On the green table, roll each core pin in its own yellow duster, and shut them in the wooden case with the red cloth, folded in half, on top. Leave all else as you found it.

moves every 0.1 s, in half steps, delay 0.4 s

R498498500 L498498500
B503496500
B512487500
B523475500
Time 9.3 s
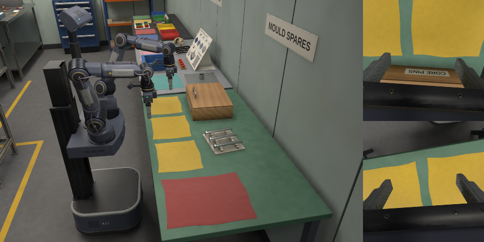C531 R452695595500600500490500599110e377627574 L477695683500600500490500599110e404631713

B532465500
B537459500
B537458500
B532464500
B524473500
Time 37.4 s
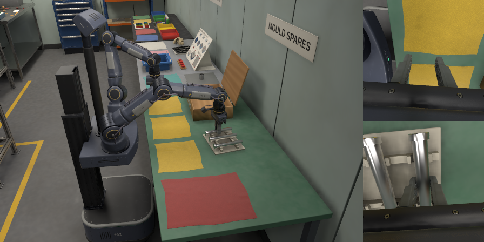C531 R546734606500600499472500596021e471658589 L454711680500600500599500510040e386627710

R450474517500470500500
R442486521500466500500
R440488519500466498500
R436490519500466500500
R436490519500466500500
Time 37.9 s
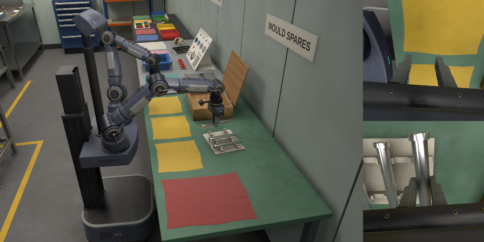C531 R539723608500600500459500591021e464650588 L454710680500600500599500510040e385627710

R440490519500466500500
R440490521500466500500
R438492521500466500500
R438496519500466500500
R438500521500466500500
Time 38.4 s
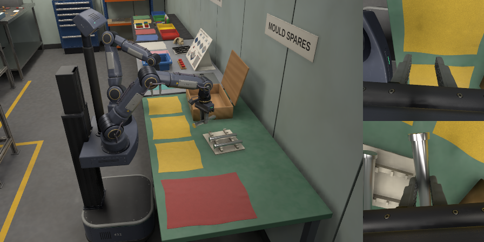C531 R523721613501600500433500574021e454639584 L454710680500600500599500510040e386627710

R438504521500466502500
R438506521500466502500
R438506521500466500500
R438506521500466500500
R436506521500466500500
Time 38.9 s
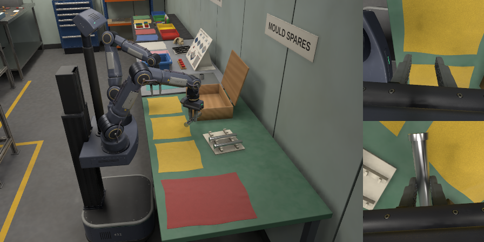C531 R508722619500600500414500551021e445634581 L454710680500600500599500510040e386627710

R440506521500466500500
R438506521500466500500
R438508521500464500500
R438508519500466500500
R440508521500466500500
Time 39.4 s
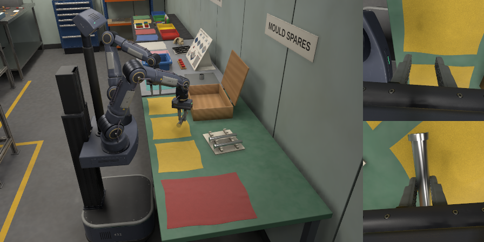C531 R493724624500600500403500522021e439630578 L454710680500600500599500510040e386627710

R440510519500468500500
R448516518500476500500
R453524513500484502500
R467526509
R476524503500498500500
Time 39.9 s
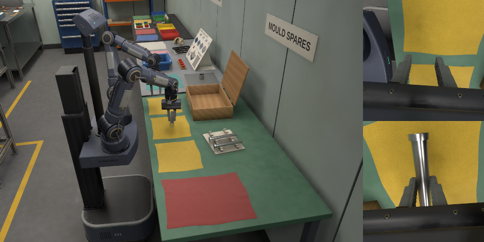C531 R478727629501600500400501492021e435629577 L454710680500600500599500510040e386627710

R488512502
hold
hold
R500496498
hold
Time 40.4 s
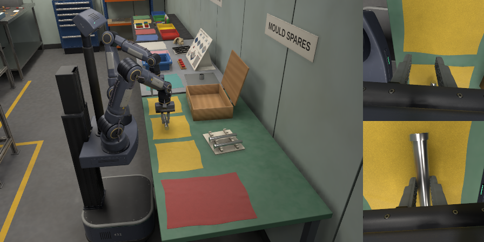C531 R470734632500600500401500485021e435629579 L454710680500600500599500510040e386627710

hold
hold
R500496498
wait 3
R498508500
R498520500
R498522498
R500516498
R498512500
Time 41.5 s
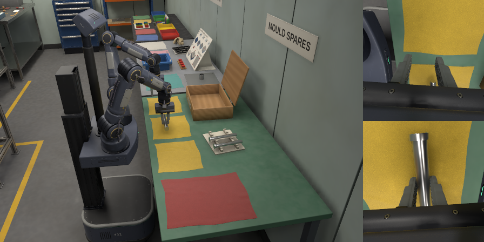C531 R470734631500600500401500485021e436629579 L454710680500600500599500510040e386627710

R498508500
hold
hold
R498504498502500500512
hold
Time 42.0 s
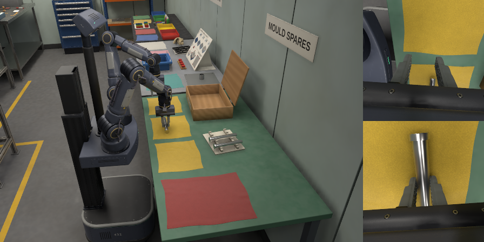C531 R470739631500600499401500485021e438630582 L454710680500600500599500510040e386627710

hold
hold
hold
hold
R498496500
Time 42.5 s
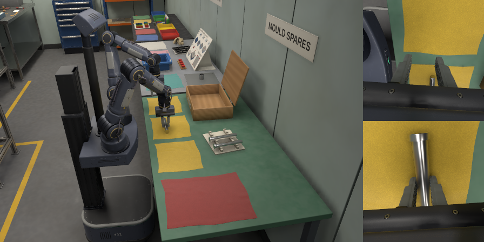C531 R470739631501600500401501485022e438630581 L454711680500600500599500510040e386627710

R498484500
R498468498
R495456491
R489454481
R481464464
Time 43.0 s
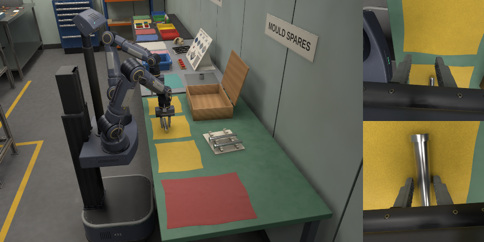C531 R470740631500600500401500485033e438630581 L454710680500600500599500510040e386627710

R472476449
R472484447
R475488453
R480492462
R486494474
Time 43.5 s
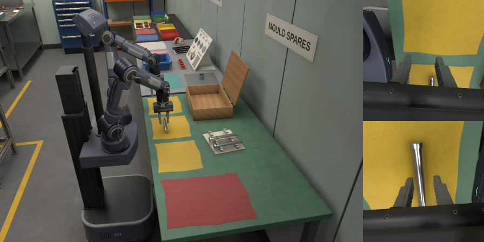C531 R467730625501600500401501485033e429627572 L454710680500600500599500510040e386627710

R492496487
hold
hold
hold
hold
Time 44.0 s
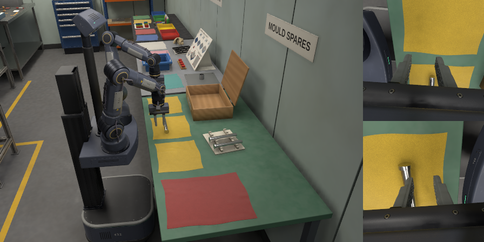C531 R463728617501600500401501485033e423626565 L454710680500600500599500510040e386627710

R495502497 L498508484
R491506493 L497518466500498500497
R488510488 L496528446
R486512486 L494534434500498500500
R486514488 L496538430500496500500
R488516490 L496540428500496500497
R491516491 L496538430
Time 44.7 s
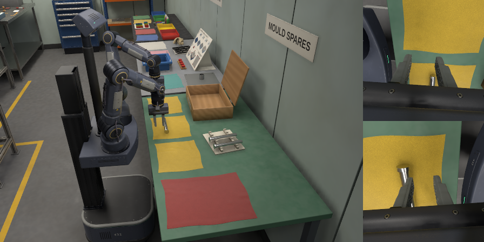C531 R462728616500600500401500485033e422626565 L454712677500600500599500511040e388627710

R491518493 L496538430498498498500
R491520493 L497542436498496498500
R493520495 L496548444
R495518497 L497552462500498500500
R496516501 L497552476500500500497
